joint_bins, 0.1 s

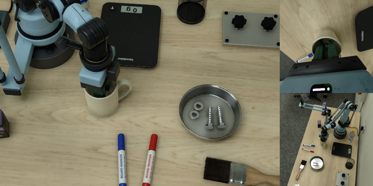R joints 44 -7 134 0 90 -32, 178 -172 950, 0 0 -100, 21 98 0, 17. Camera 312 -700 1820, -4 52 -85, 100 8 0

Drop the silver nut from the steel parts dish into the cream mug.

128 129 129 128 128 128 1
